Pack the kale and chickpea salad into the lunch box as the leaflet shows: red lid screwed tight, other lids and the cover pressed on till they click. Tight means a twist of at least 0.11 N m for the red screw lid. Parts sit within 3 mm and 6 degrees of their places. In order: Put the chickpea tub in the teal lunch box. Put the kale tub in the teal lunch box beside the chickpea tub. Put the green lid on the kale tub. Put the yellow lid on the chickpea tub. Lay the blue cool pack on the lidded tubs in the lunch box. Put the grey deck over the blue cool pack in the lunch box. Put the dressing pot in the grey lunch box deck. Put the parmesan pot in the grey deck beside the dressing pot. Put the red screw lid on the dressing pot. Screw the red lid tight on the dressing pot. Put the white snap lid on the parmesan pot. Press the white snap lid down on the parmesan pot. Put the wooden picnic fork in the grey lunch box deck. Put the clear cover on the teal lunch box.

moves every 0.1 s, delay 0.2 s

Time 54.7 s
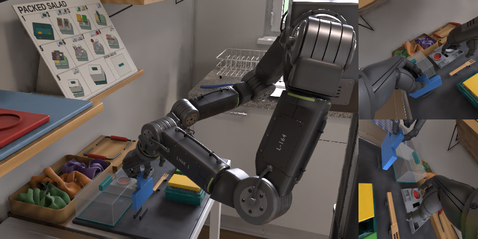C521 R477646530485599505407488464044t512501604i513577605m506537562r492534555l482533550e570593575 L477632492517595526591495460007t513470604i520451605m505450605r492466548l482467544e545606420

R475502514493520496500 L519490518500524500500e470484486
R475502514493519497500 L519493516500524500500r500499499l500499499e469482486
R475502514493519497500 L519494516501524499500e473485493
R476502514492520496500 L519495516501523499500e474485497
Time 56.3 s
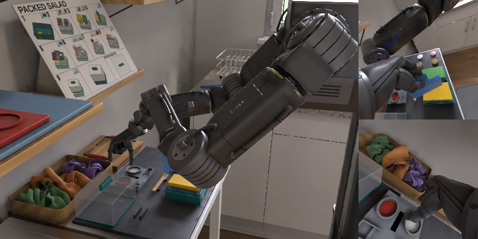C521 R453650544496599485405501532044t512501604i513577605m506537562r492534555l482533550e550593557 L503621516530595495502494400007t513470604i520451605m505450605r491465547l482465543e512586424

L518509516500521500500e489486528
L514516512500516500500e493490522
L509519507501510500500e498496515
L505515502
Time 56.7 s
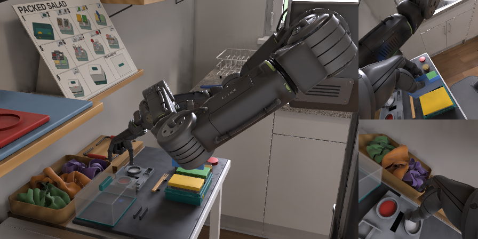C521 R453650544496599485405501532044t512501604i513577605m506537562r492534555l482533550e550593557 L509623522528595487475494403007t513470604i520451605m505450605r491465547l482465543e507580433

hold
hold
hold
hold
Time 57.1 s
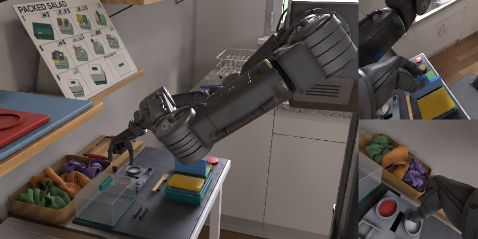C521 R453650544496599484405501532044t512501604i513577605m506537562r492534555l482533550e551593557 L511628523528595486469495405007t513470604i520451605m505450605r491465547l482465543e506579436

hold
Rt500499500i501502500m499499503
Rt500495500i503506500m499504519
Rt500491500i505508500m499524537
Rt500491499i505509499m498544537
Rt500494499i504506499m499542522
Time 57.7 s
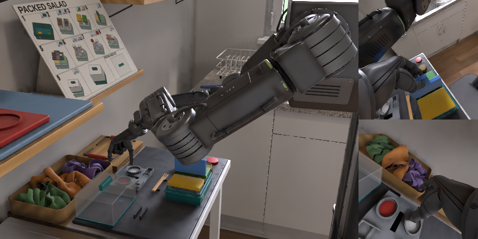C521 R453650544496599484405501532046t512499604i514580606m506536568r492534555l482533550e550593557 L511628523528595486469495405007t513470604i520451605m505450605r491465547l482465543e506579436

Rm502531506
Rm502515500
hold
Rt500506501i501498501m501498500
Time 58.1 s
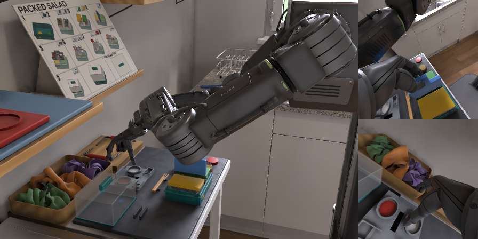C521 R453650544496599484405501532080t512490603i519588605m504582606r492534555l482533550e550593557 L511628523528595486469495405007t513470604i520451605m505450605r491465547l482465543e506579436

Rt500511501i501492501m500490500 L500502498502499500500
R501500500t500515501i500488501m500488500 L498507497504498499500
R501501499t500512500i500489500m500488500 L498517497
R500502499t500511500i500491499m500488500 L499526498503499499500
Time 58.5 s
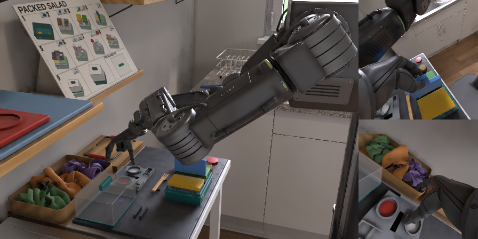C521 R453650544496599484405501532076t512496604i520585606m505584605r492534555l482533550e550593557 L511628523528595486469495405007t513470604i520451605m505450605r491465547l482465543e506580436

R500502499t500512500i500490500m500488500 L501531499
R500502500500500499500t500514500i500489500m500488500 L501531499i498509496m500508496r500499500
R501502500t500512500i500488500m500488500 L501524499
R501502500t500510500i500488500m500488500 L501517499
